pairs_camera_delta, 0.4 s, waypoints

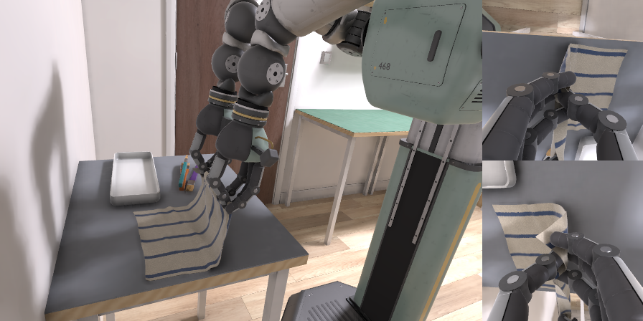R -75 20 659, -23 93 29, 89 8 44, 0, tips 0 -6 145, 23 -4 144, 0 9 149, -23 -6 144. L -23 72 535, -24 93 29, -89 -9 -44, 0, tips 0 4 144, 23 5 144, 0 -12 150, -23 6 144. Base. Camera 380, 9 -93 -36

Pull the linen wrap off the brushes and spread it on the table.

R: position x=+55 y=+48 z=+46 rotation rx=+1.3 ry=+1.4 rz=-3.1 grip=+1 thumb thumb_x=+0 thumb_y=+14 thumb_z=-7 index index_x=+0 index_y=+0 index_z=+0 middle middle_x=+0 middle_y=-14 middle_z=-5 ring ring_x=+0 ring_y=-1 ring_z=-1 | L: position x=+54 y=+48 z=+46 rotation rx=+1.4 ry=+1.3 rz=-3.0 thumb thumb_x=+0 thumb_y=-11 thumb_z=-6 index index_x=+0 index_y=+0 index_z=+0 middle middle_x=+0 middle_y=+16 middle_z=-6 ring ring_x=+0 ring_y=+0 ring_z=+0 | base forward=+0 left=+0 turn_left=+0.0
